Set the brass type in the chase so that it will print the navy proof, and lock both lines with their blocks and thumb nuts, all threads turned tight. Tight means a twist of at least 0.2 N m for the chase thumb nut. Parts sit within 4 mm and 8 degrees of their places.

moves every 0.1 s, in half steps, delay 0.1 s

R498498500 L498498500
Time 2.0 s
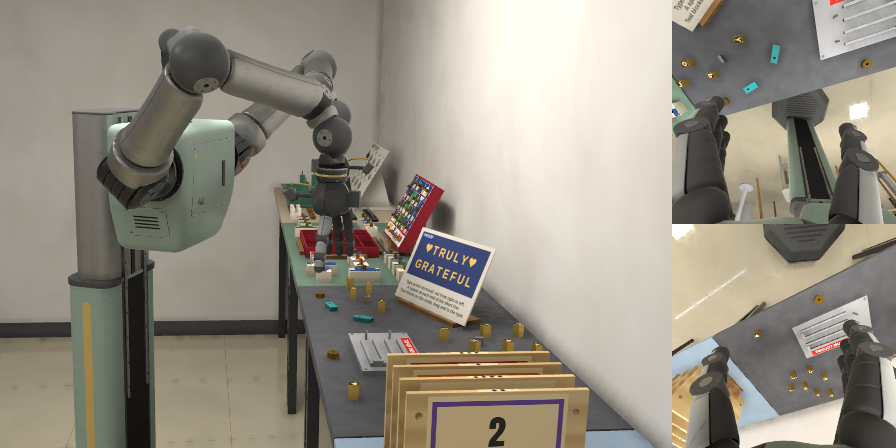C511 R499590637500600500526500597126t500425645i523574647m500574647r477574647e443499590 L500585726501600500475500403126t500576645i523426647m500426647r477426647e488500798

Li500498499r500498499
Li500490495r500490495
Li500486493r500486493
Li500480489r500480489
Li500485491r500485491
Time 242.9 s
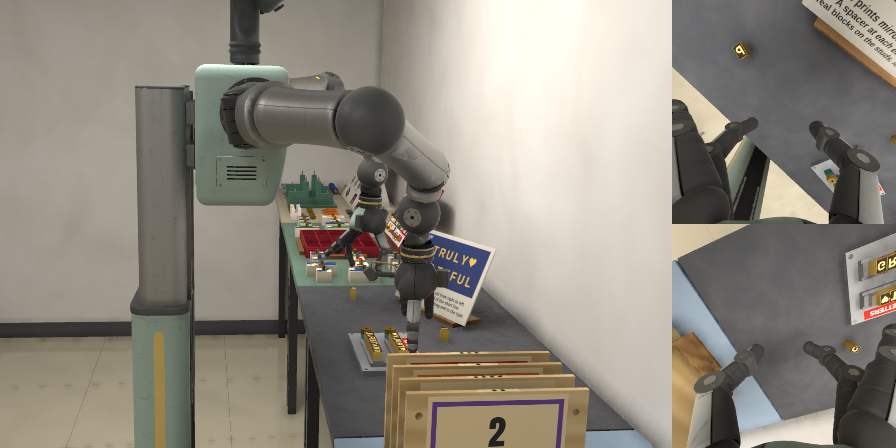C511 R539620605501600505516495599045t500468645i523603629m500530647r477601631e513518539 L523620753496600502583505444059t500539645i523398629m500462646r477397629e492514806

hold
hold
hold
hold
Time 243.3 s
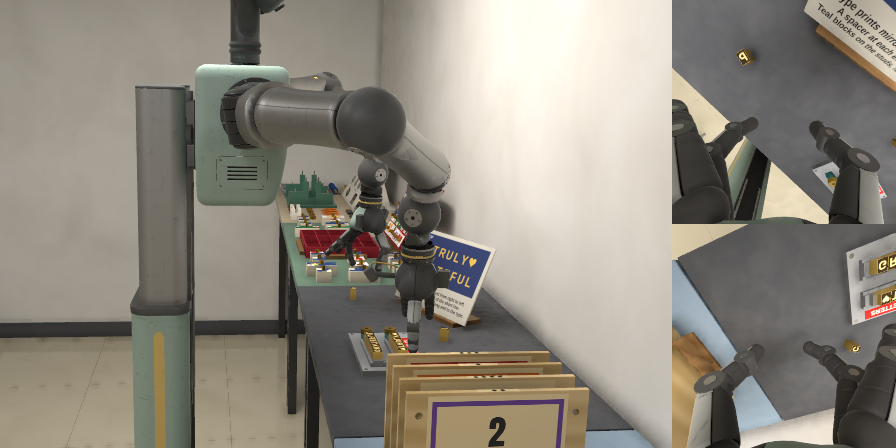C511 R539620605501600505516495599045t500468645i523603629m500530647r477601631e513518539 L523620753496600502583505444059t500539645i523398629m500462646r477397629e492514806

hold
hold
hold
hold
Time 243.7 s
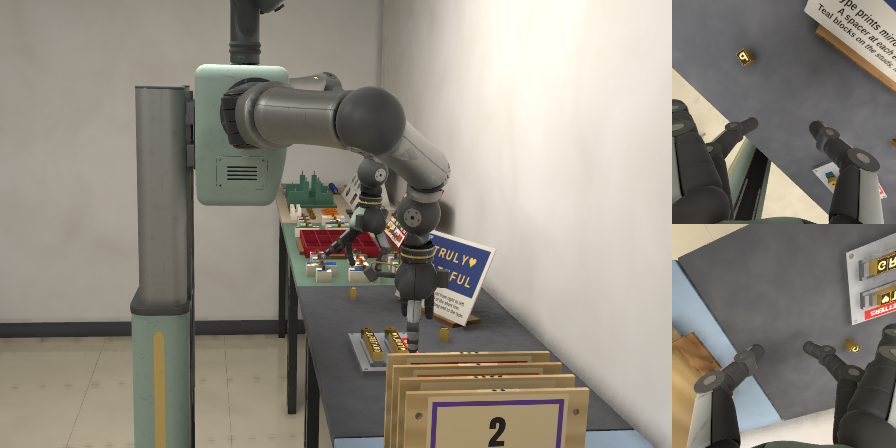C511 R539620605501600505516495599045t500468645i523603629m500530647r477601631e513518539 L523620753496600503583505444059t500539645i523398629m500462646r477397629e492514806

hold
hold
hold
hold
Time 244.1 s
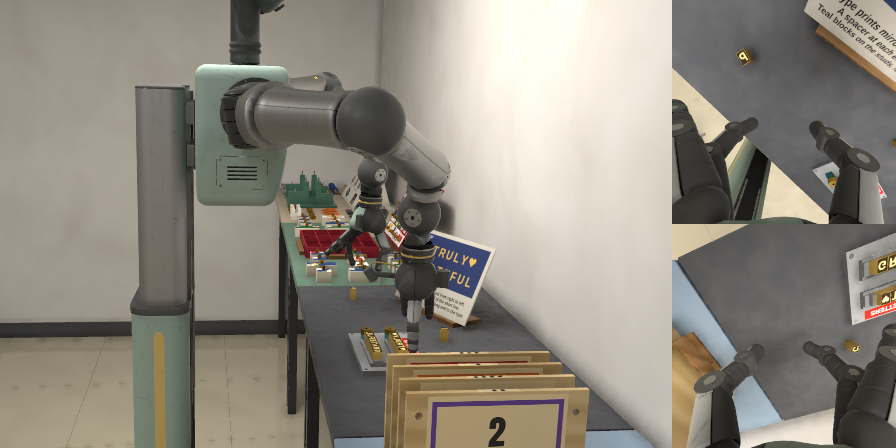C511 R539620605501600505516495599045t500468645i523603629m500530647r477601631e513518539 L523620753496600503583505444059t500539645i523398629m500462646r477397629e492514806

done
